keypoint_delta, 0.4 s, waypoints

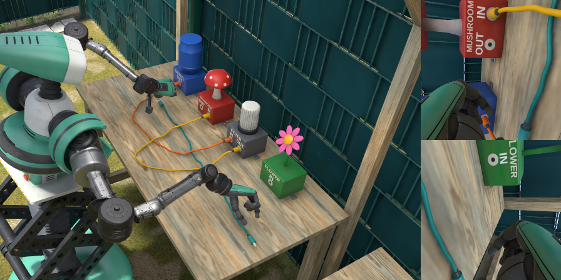R 196 1166 969, 39 72 -57, 82 1 58, 22, tips 15 21 124, 15 73 126, 7 43 74, -10 40 66, -21 39 60. L -135 1169 1639, -14 73 67, -98 0 -21, 22, tips 15 -21 124, 15 -73 125, 6 -43 74, -9 -40 66, -21 -39 60. Base. Camera 1235, 4 65 76, 100 -5 0

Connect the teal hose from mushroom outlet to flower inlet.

R515511471477499491484499480t500500500i501500500m500500500r500500500l500500500 L496511510482496493479495504t501500500i500500500m500500499r500500499l500500500
